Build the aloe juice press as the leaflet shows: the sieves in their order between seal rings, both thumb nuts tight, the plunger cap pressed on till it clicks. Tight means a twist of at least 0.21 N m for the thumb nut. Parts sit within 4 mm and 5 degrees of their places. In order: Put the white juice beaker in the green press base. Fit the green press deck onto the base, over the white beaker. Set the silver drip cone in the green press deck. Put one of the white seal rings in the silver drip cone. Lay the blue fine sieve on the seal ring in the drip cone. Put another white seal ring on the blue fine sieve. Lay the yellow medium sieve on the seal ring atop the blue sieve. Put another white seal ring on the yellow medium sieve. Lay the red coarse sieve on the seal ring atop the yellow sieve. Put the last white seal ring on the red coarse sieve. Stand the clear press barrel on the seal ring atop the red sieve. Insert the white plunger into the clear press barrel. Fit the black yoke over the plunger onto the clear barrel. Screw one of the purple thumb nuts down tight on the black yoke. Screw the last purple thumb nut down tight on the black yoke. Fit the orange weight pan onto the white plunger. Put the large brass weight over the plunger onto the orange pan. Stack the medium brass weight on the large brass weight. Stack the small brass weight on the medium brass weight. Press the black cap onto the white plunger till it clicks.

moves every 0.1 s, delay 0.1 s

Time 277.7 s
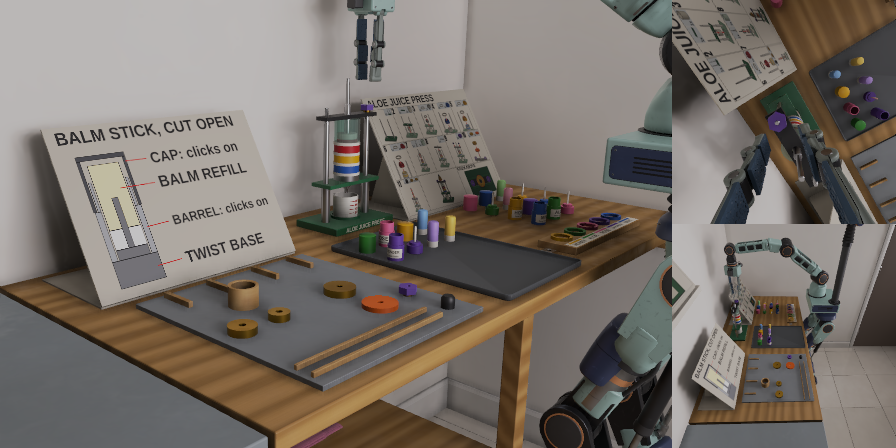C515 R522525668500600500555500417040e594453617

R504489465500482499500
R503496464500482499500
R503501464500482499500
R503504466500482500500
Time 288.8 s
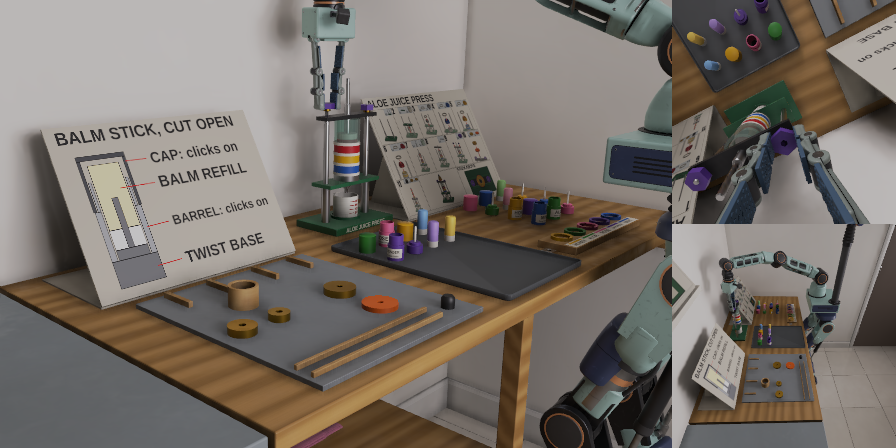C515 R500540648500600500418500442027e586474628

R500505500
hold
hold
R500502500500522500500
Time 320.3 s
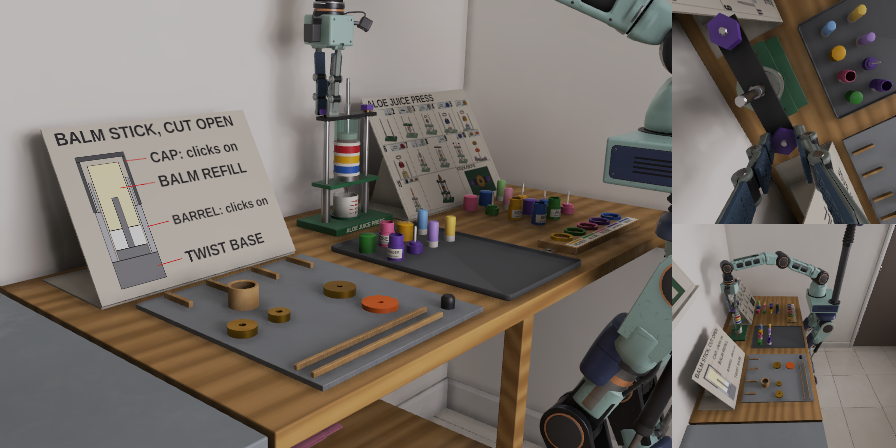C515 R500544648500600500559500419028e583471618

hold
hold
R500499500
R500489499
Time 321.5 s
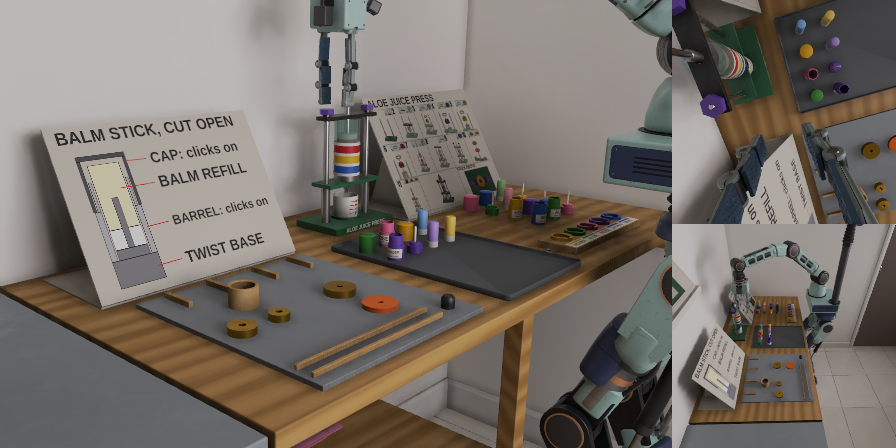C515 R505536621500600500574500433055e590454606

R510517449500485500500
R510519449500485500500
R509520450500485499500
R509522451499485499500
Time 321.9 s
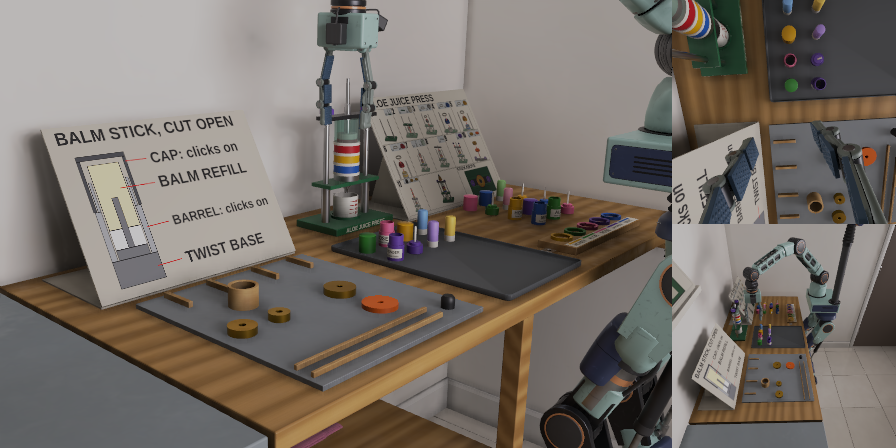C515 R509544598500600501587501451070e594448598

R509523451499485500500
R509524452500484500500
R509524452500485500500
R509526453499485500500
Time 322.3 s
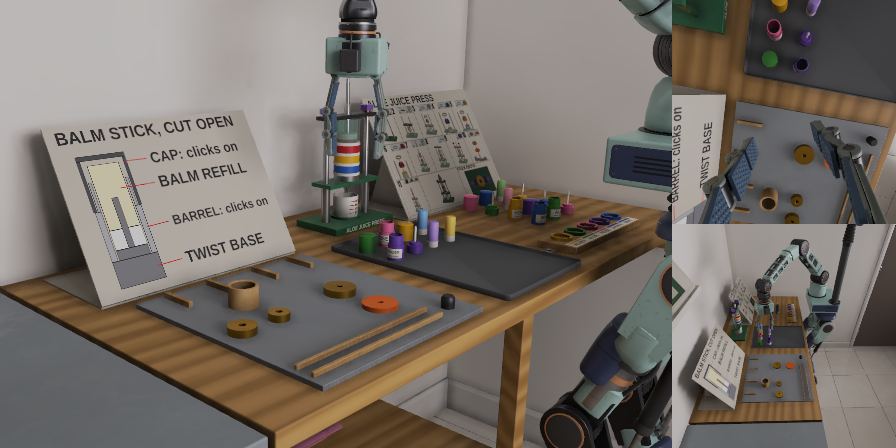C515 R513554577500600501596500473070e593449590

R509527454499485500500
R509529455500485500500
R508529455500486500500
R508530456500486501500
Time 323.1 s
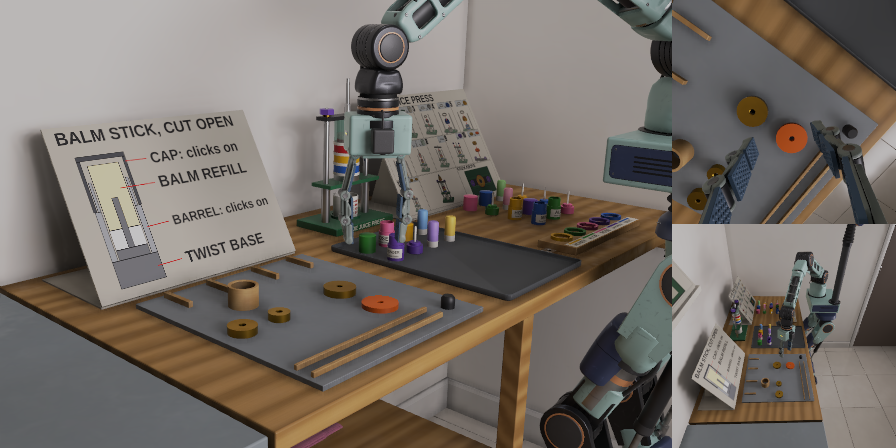C515 R520582538501600500599499516070e586461572

R504535478500492501500
R502527487499495501500
R500518495
R500508499
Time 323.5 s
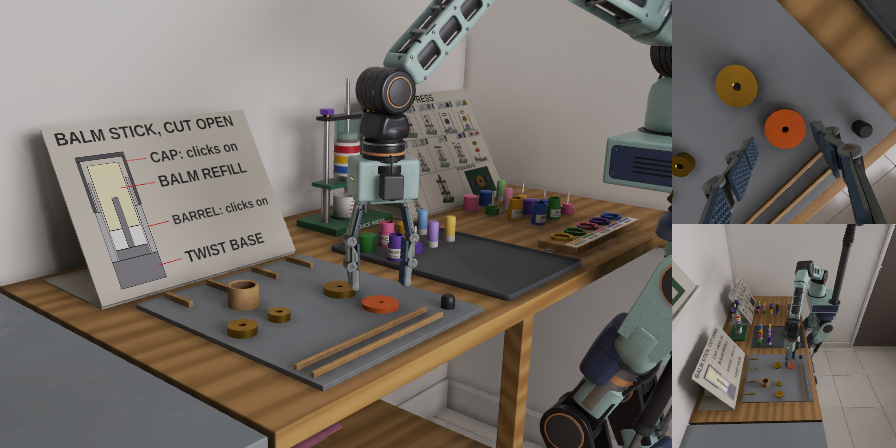C515 R522596530500600500597500526070e582472566

hold
hold
hold
R501507502
R502514503
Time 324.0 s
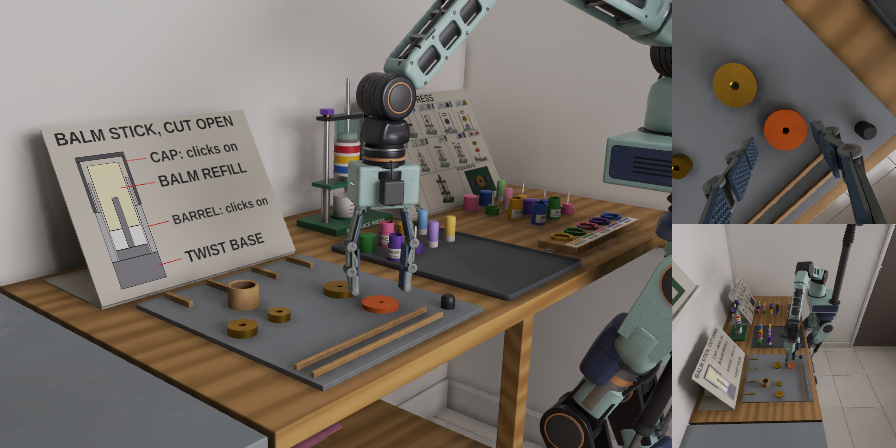C515 R522597530500600500597500526070e581473566

R501515502
R500511500
R500506500500499500500
hold
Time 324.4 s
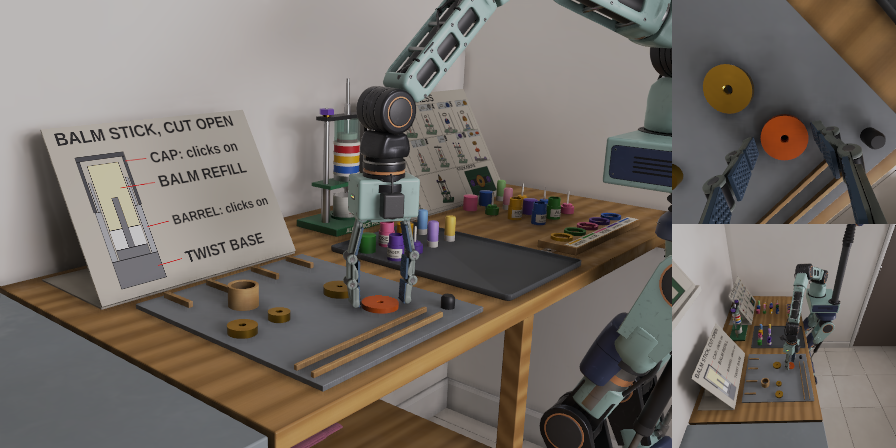C515 R522602530500600500597500526070e580476565

hold
R500499500500500500479
hold
hold
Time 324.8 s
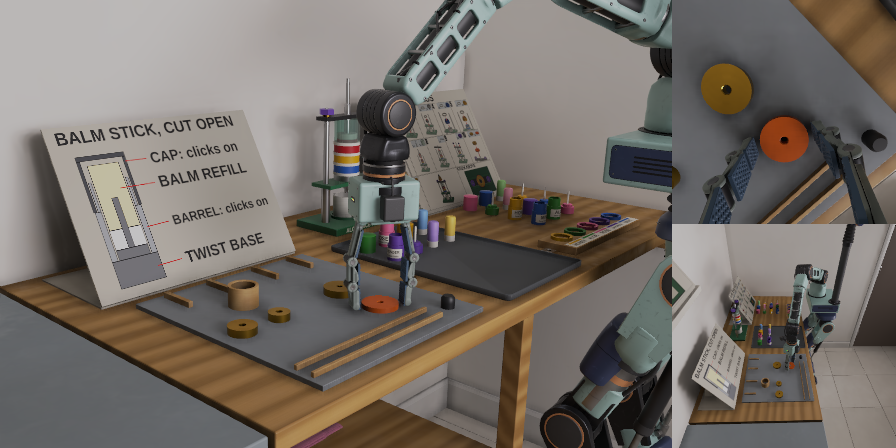C515 R522603530500600500596500527069e580476566

hold
hold
hold
R500499500500500500492
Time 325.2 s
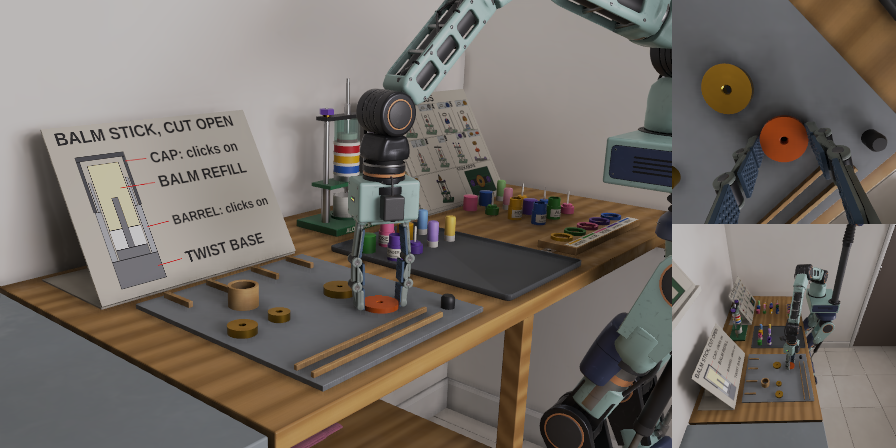C515 R522603530500600500596500527055e580476566

R500492500
R500485500
R501480500
R501479500
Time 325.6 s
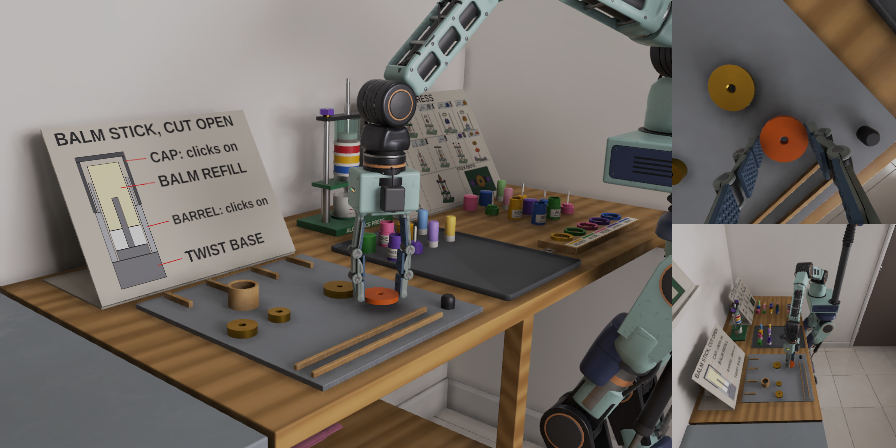C515 R522598530500600500596500527055e581474566

R500482500
R500488500
R500495500
hold
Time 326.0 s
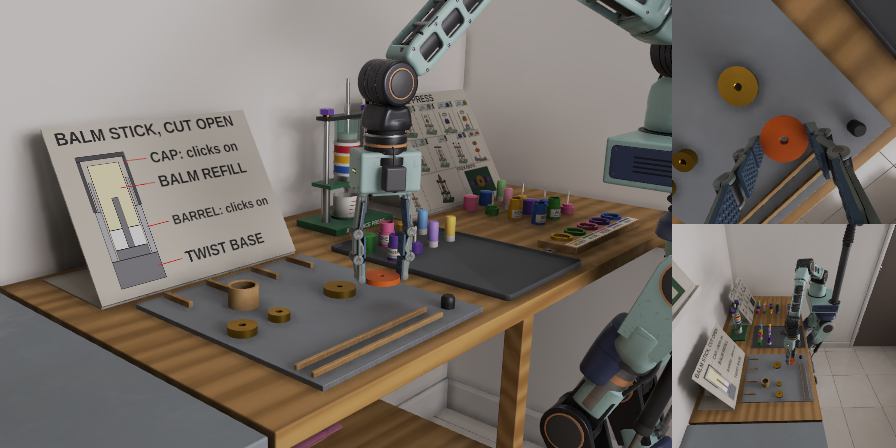C515 R522592530500600500596500527055e583469567

hold
R499490505
R499478511500499500500
R498468522500497500500
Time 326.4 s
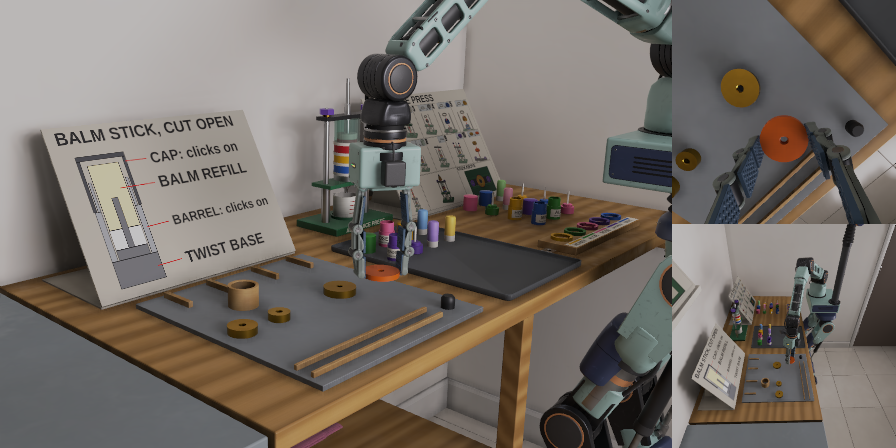C515 R522589532500600500596500527055e583468567

R497465532500495500500
R496464538500493500500e509477530
R497466540500493499500
R496468541500493499500
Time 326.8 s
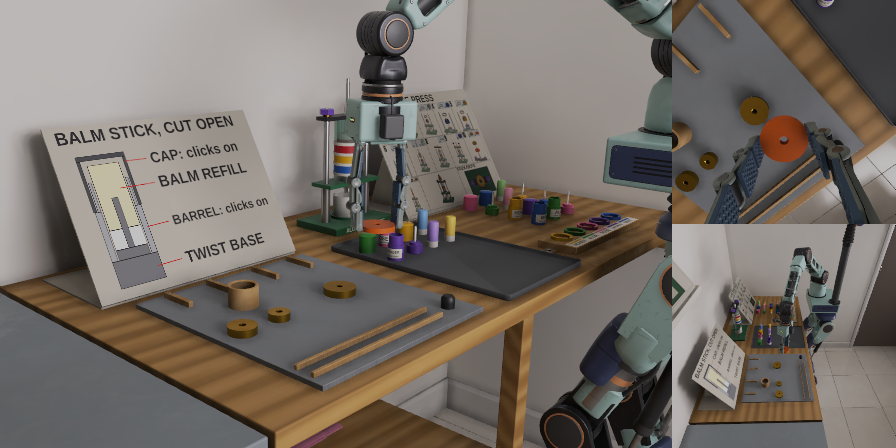C515 R521573546499600499594501535055e588457577

R496469542501493499500
R496469543501493500500
R496470543500493500500
R497471543500492499500
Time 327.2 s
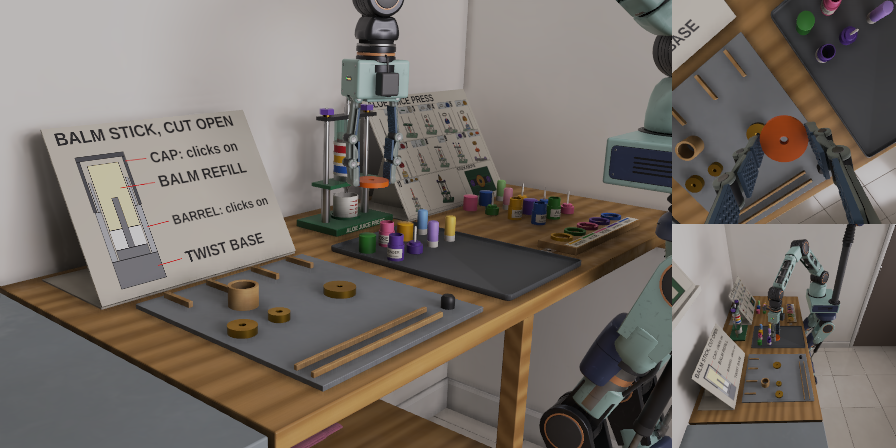C515 R519559565499600500589501545055e593449589

R496471545501492499500
R495472545501492500500
R495473544500492500500
R496474544500492500500
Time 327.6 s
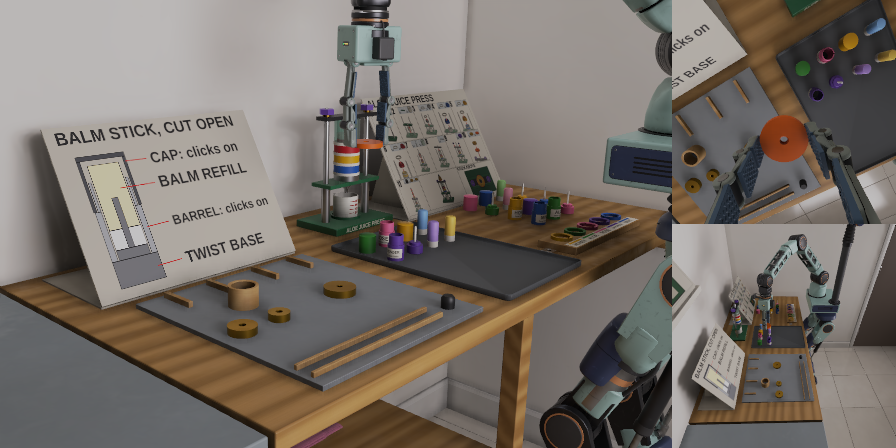C515 R517547584500600500583501556055e598445598

R496474545500492500500
R496474546501492500500
R496475547501492500500
R495477547501492500500
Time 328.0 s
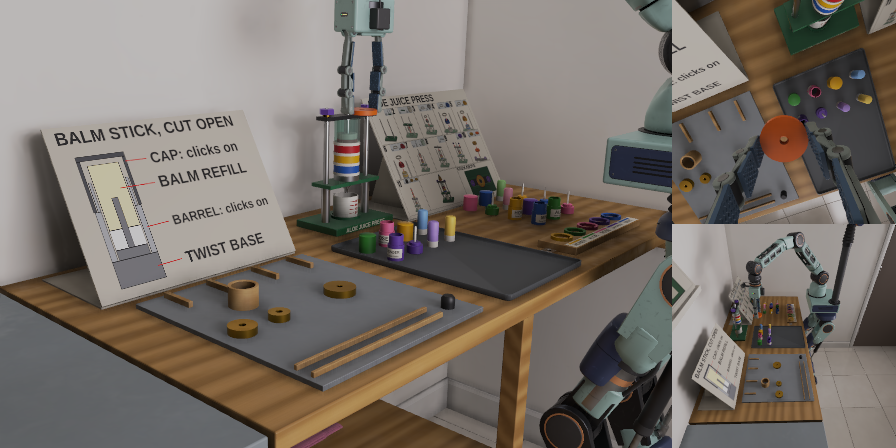C515 R516535604500600500575501566055e601443607

R495477547500492500500
R496478547500492500500
R496478549501492500500
R496481549501493500500
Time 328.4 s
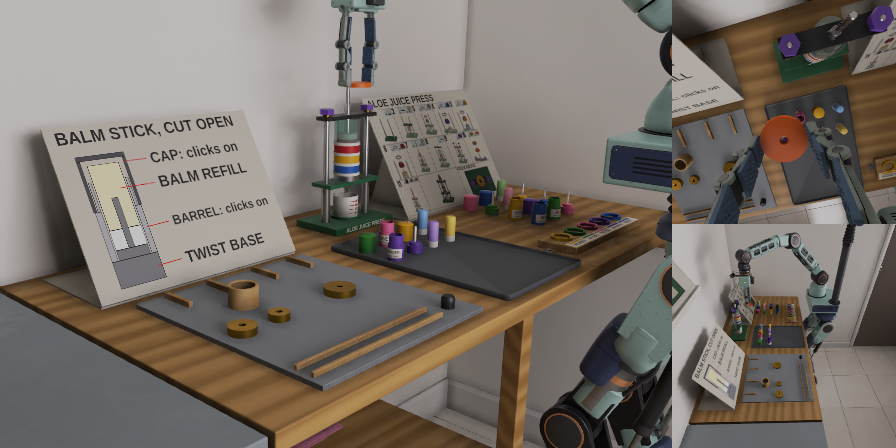C515 R514525626500600499566501575055e601445614

R495483549501493500500
R495487549500494500500
R495491550500494500500
R496500545501495500500
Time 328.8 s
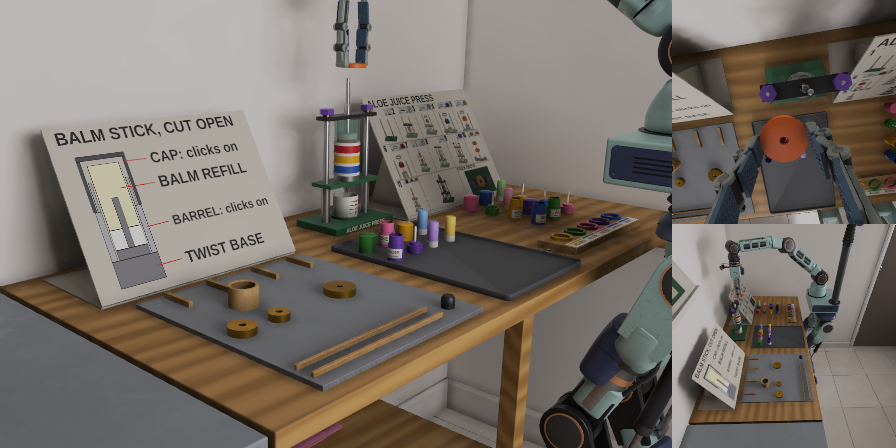C515 R512517647500600499558501581055e597453623

R497509535501496500500
R497513520
R498513509
R499508502
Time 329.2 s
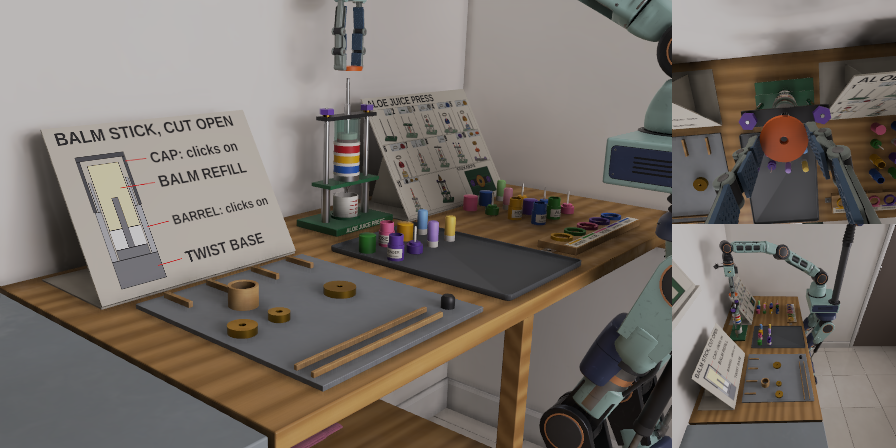C515 R511521660500600499554501584055e592463629

R500502500
hold
hold
R500504499
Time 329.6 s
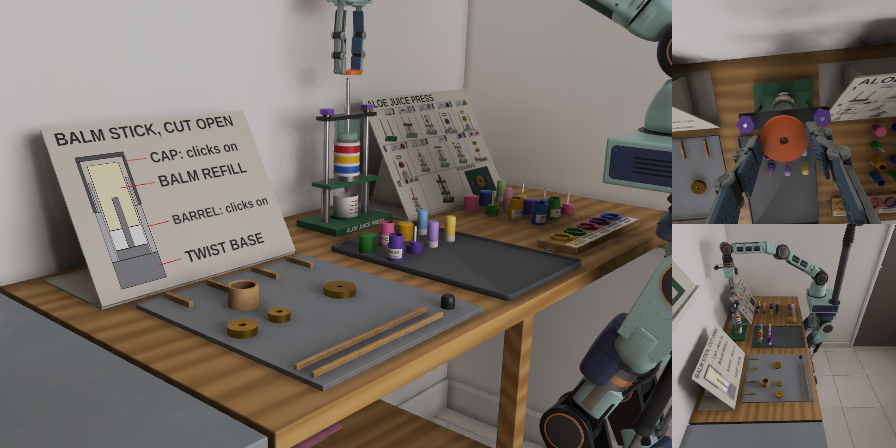C515 R511522661500600500554500584055e592463629

R500508499
R500509499
R499510500
R500516500
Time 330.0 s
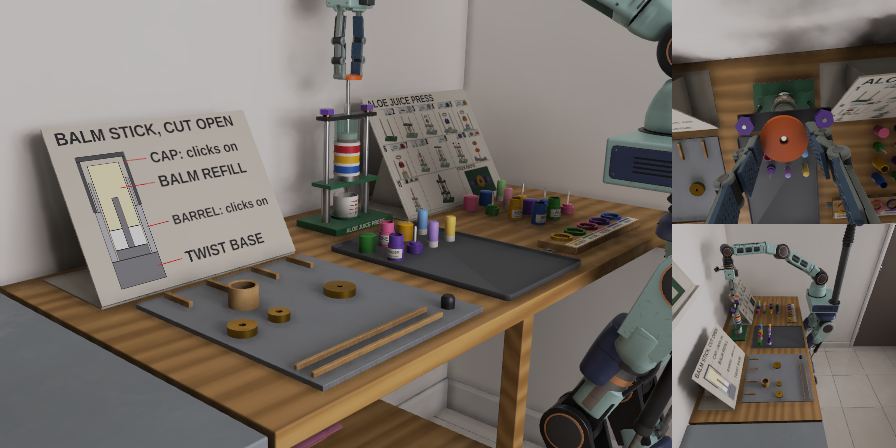C515 R511526660500600500554500584055e593463629

R500522500
R500523500
R500519500e502501506
R500514500
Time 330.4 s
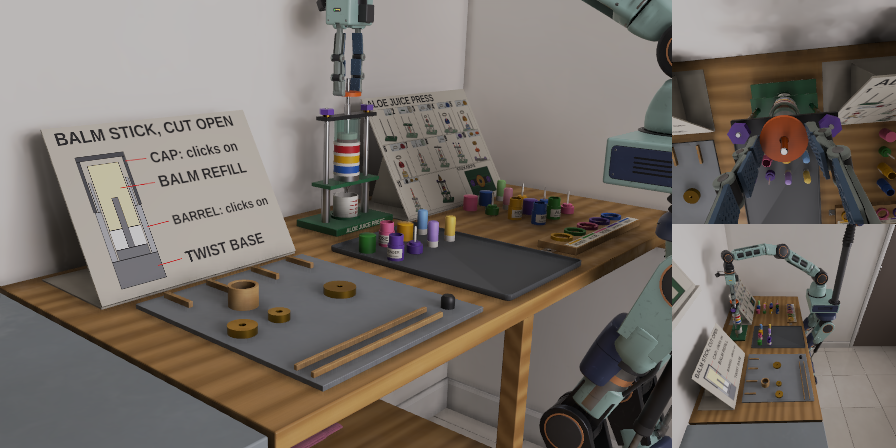C515 R511535660500600500554500584055e593463630

R500509501
hold
hold
hold
R500500500500500500514
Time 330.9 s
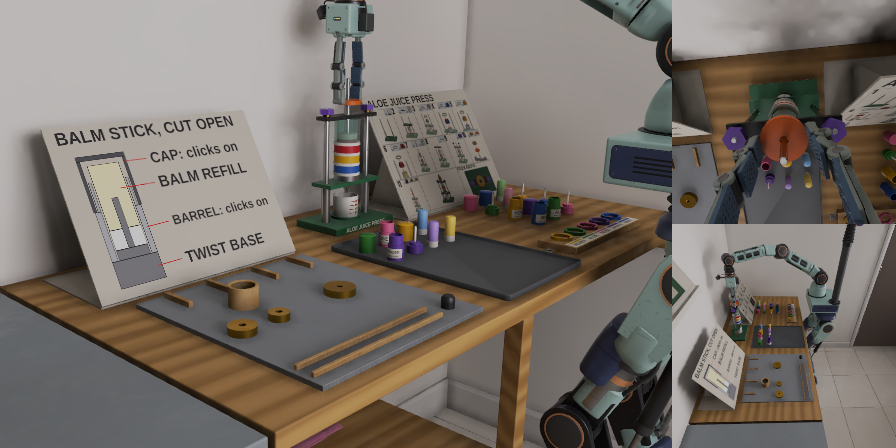C515 R511538660500600500554500584055e594463632

R500500500500500500510
hold
hold
R500493500
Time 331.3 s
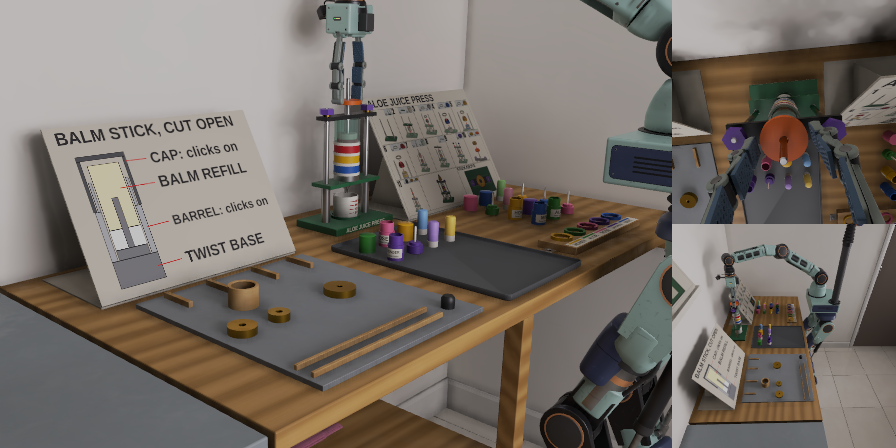C515 R511538660500600500554500584065e594463632

R500482500
R500468498
R500457495500499500500
R500460486
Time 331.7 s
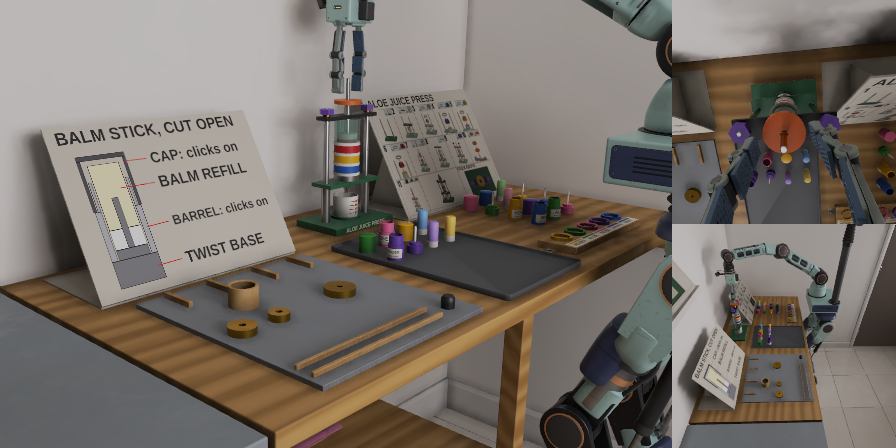C515 R510530660500600500554500584065e594462630

R500472472500499499500
R499488459
R498503452500498500500
R498513449500498500500
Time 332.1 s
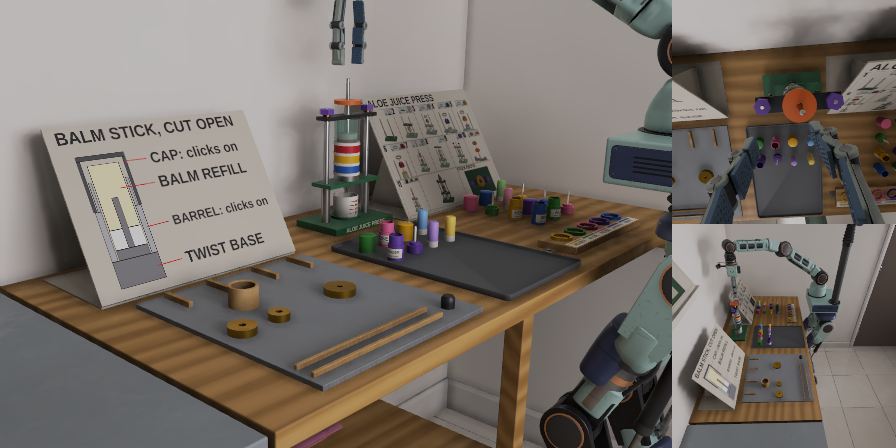C515 R510518649500600500553500585065e594457624

R499518449500498500500
R498522450
R498525451499498500500
R498527453499498500500
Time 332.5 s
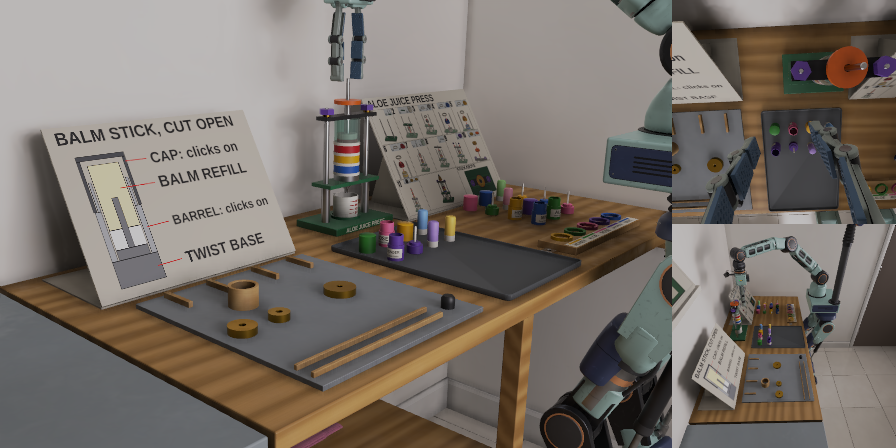C515 R509525626500600501550500586065e597450616

R499528453500498500500
R499529455500498500500
R498530455499498500500
R498532455499498500500
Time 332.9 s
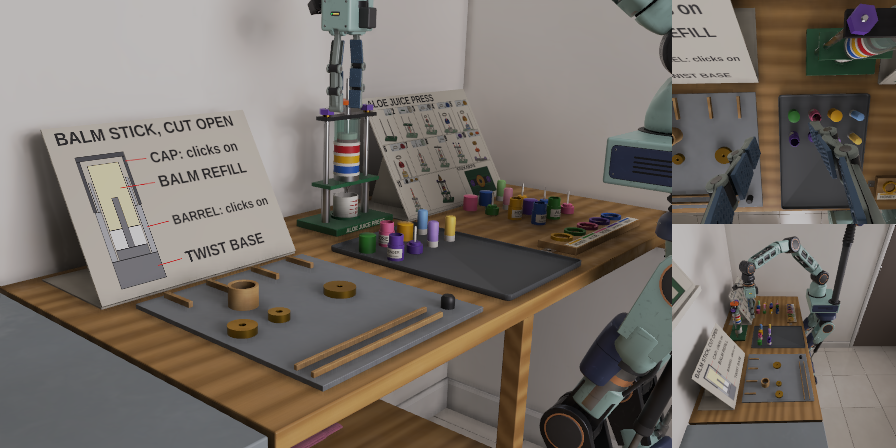C515 R509538606500600501548499588065e595450609

R499532457500498500500e490509488
R499534456500497500500
R498534456
R499535457499498501500
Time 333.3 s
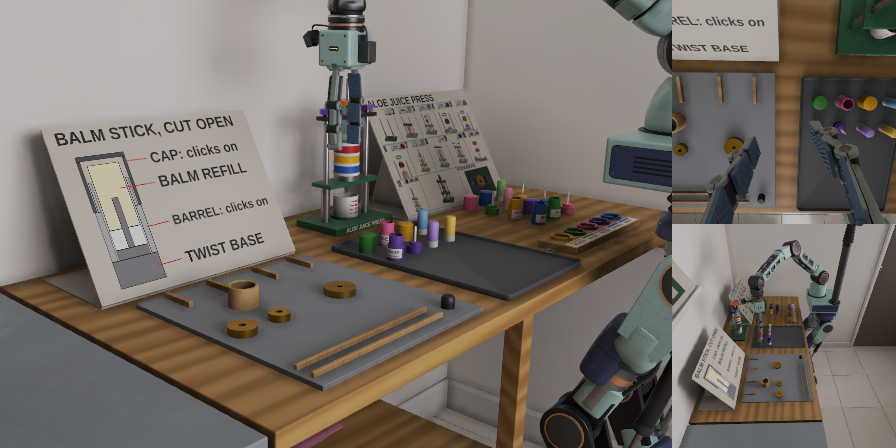C515 R508552586501600501544499590065e589454603

R499535458499498501500
R498535460500498500500
R498536460500498500500
R499539460499498501500
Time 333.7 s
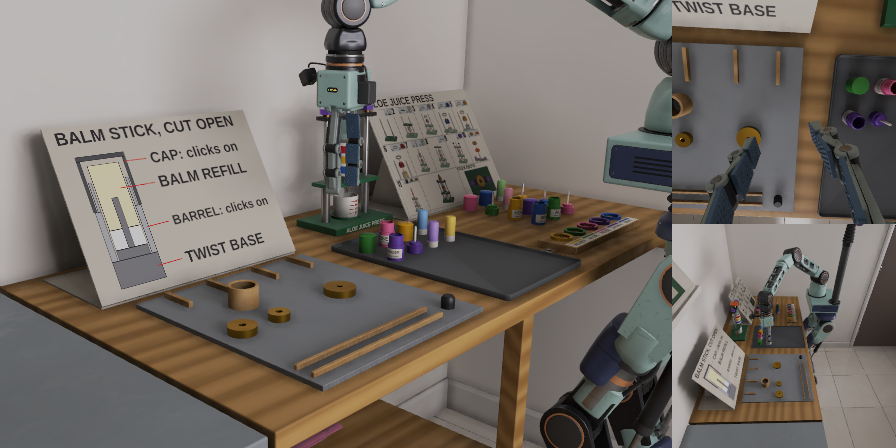C515 R507568568501600500542499591065e583462594

R499539463500498501500
R499539466
R499537471500499501500
R499530481499499501500
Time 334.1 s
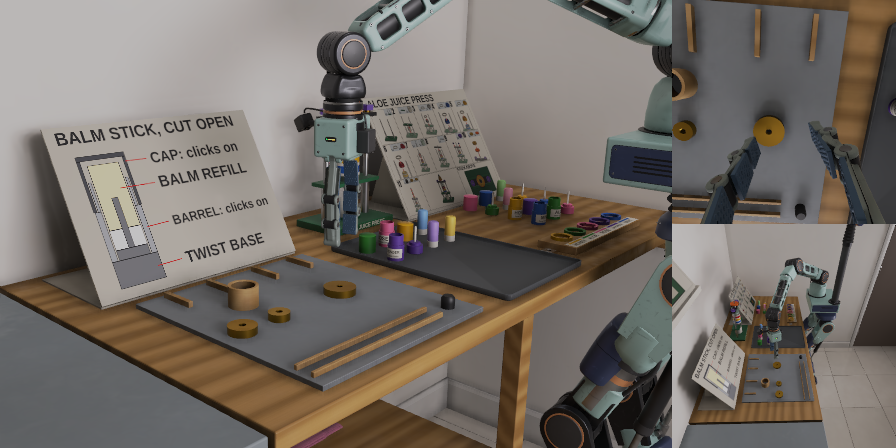C515 R507585551501600501539499592065e577474583

R499521489
R499512496
hold
hold
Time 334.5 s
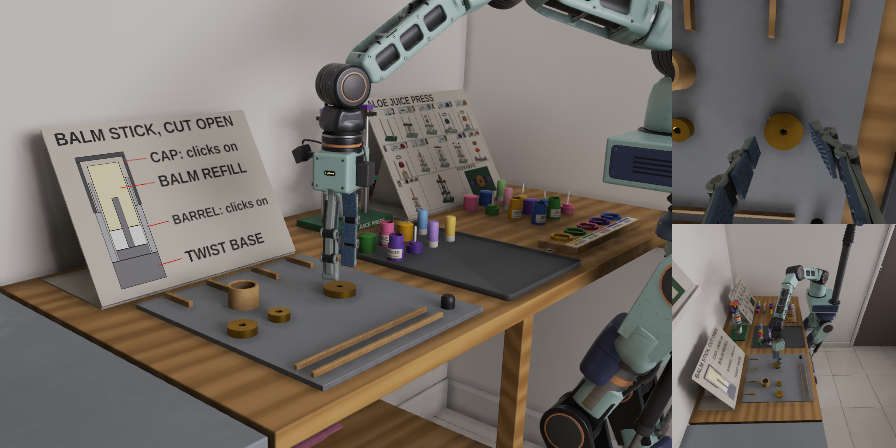C515 R507595545500600500539500592065e575481579

hold
R500500500
R500501500
R500506499
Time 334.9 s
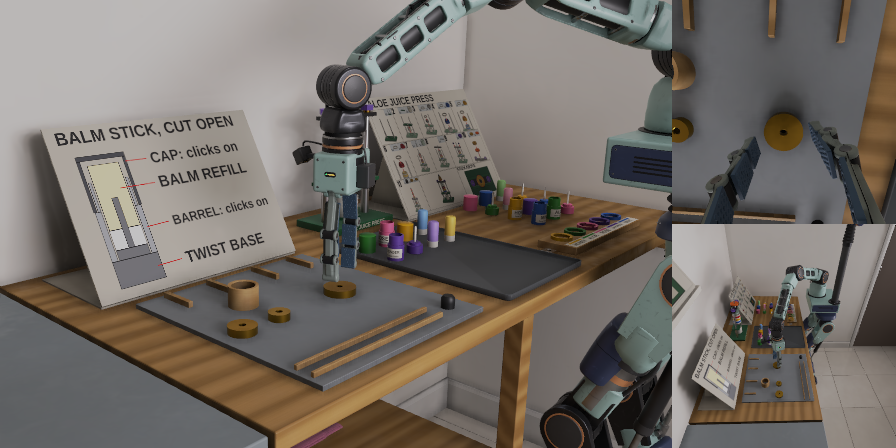C515 R507595545500600500539500592065e575481579

R500511499
R500514499
R500514500
R500511500
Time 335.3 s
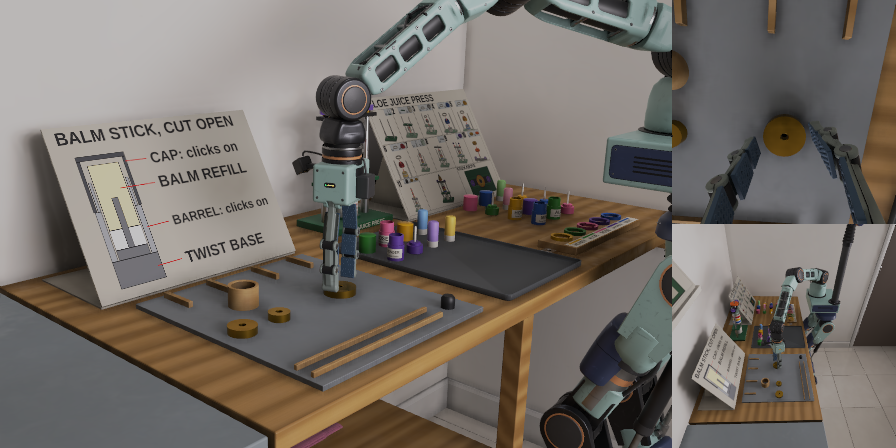C515 R507600545500600500539500592065e574483578

R500507500
hold
hold
R500500500500500500480
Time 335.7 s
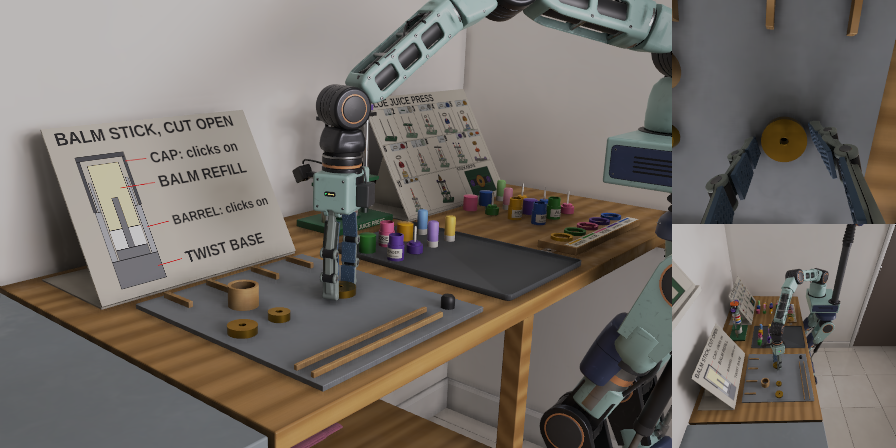C515 R507603545500600500539500592065e574486578

hold
hold
hold
hold
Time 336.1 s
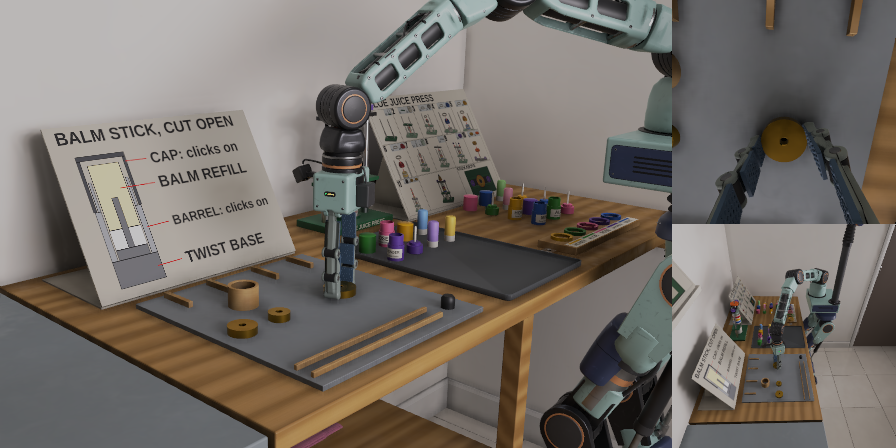C515 R507603545500600500539500592051e574486578

hold
R500499500500500500493
R500493500500500500504
R500484500
R500478500
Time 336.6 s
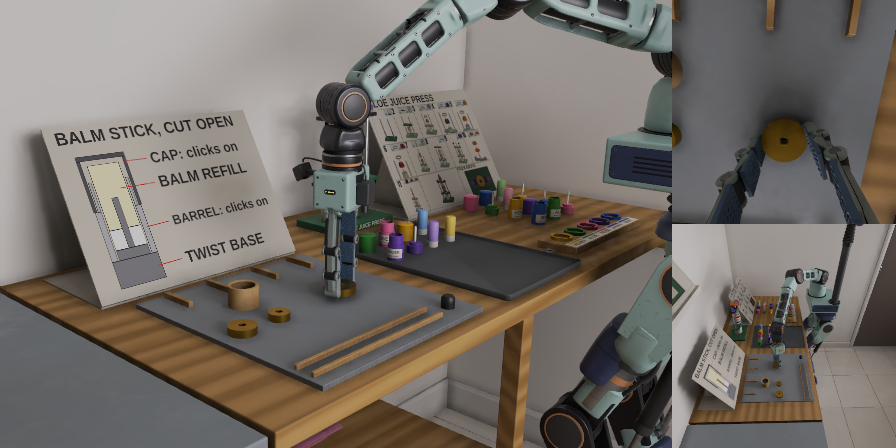C515 R507601545500600500539500592051e574485578

R500476500
R500481500
R500487500
hold
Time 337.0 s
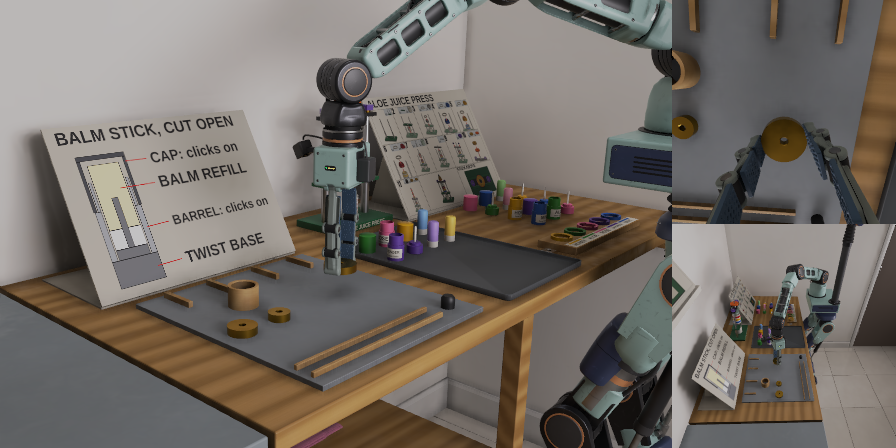C515 R507592545500600500539500592051e575479579

R500498500
hold
hold
R500489504
R500477510e504486511
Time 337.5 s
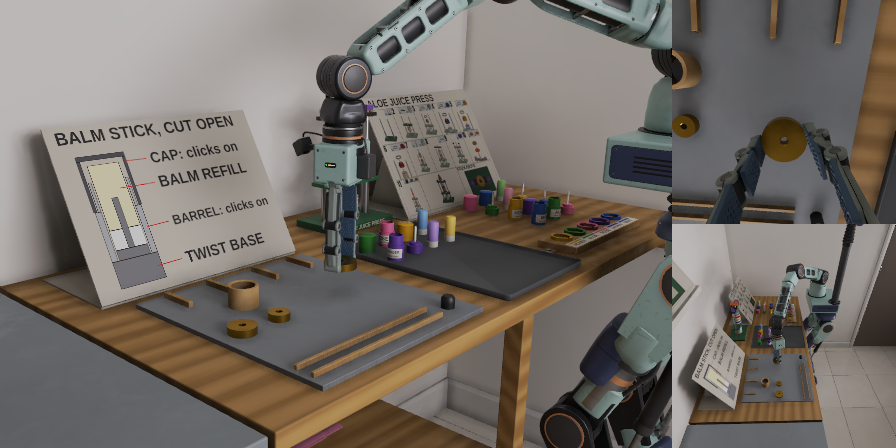C515 R507591545500600500539500592051e576478579

R501467521
R501462531
R502462535
R502463537
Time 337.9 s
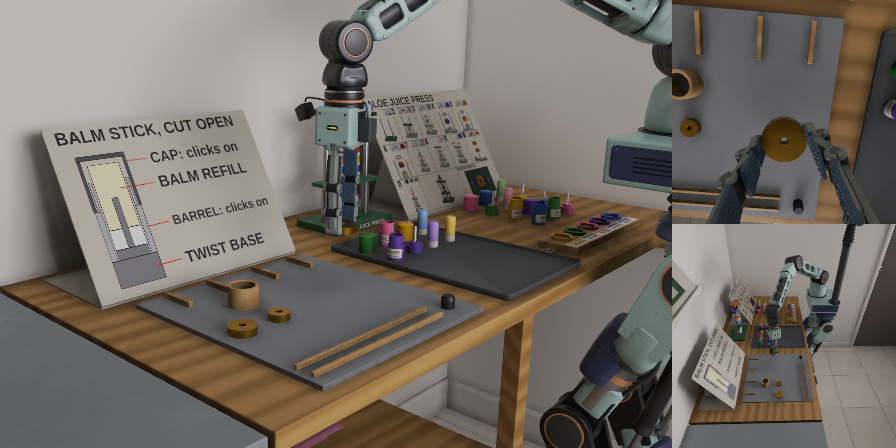C515 R507576555499600500539500592051e579469586

R501465539
R501465540
R502466541
R502468541
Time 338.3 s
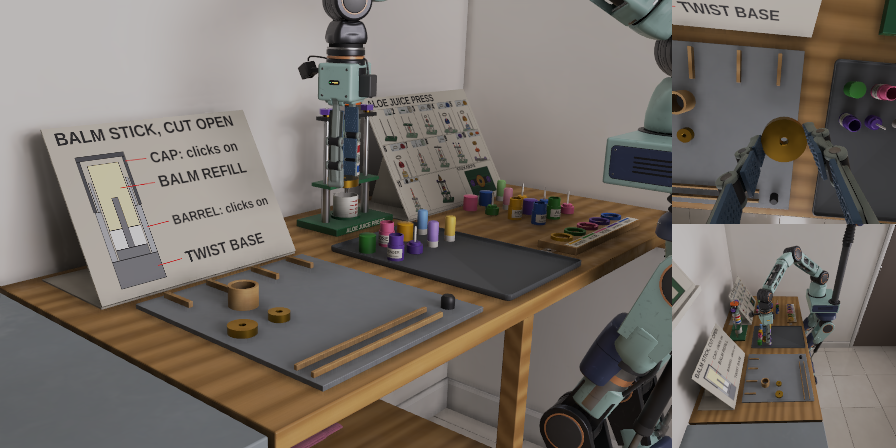C515 R508561573500600499539501592051e585459596

R501468543
R501469543
R501469543
R501470543
